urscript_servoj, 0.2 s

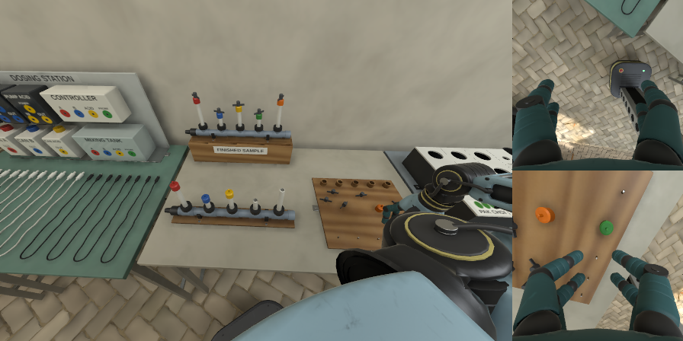R joints 64 146 -98 129 -85 59 -9, 114 -524 891, 0 2 -100, -98 20 0, 37, tips 19 -26 131, 19 27 131, -19 27 131, -19 -27 131. L joints 126 95 -102 126 -77 111 -56, 326 376 1068, 0 0 -100, 0 -100 0, 112, tips 19 66 131, 19 -66 131, -19 -66 131, -19 66 131. Torso joints 688. Base. Head -29 47. Camera 119 -39 1388, 60 -34 -73, -49 -87 0
servoj([1.1136, 2.5531, -1.7087, 2.2482, -1.4847, 1.0327, -0.1617]) # right
rq_move(170) # right
set_thumb([0.019, -0.026, 0.131]) # right
set_index([0.019, 0.027, 0.131]) # right
set_middle([-0.019, 0.027, 0.131]) # right
set_ring([-0.019, -0.027, 0.131]) # right
servoj([2.1993, 1.6505, -1.7776, 2.2037, -1.3519, 1.9356, -0.9717]) # left
rq_move(0) # left
set_thumb([0.019, 0.066, 0.131]) # left
set_index([0.019, -0.066, 0.131]) # left
set_middle([-0.019, -0.066, 0.131]) # left
set_ring([-0.019, 0.066, 0.131]) # left
set_torso([0.688])
set_base([0.000, 0.000, 0.0000])
set_head([-0.5125, 0.8179])

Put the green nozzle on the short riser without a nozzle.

servoj([1.0533, 2.5378, -1.7731, 2.1662, -1.4583, 0.9280, -0.2560]) # right
rq_move(169) # right
set_thumb([0.019, -0.027, 0.131]) # right
servoj([2.1982, 1.6518, -1.7786, 2.2049, -1.3537, 1.9341, -0.9722]) # left
set_head([-0.5112, 0.8179])
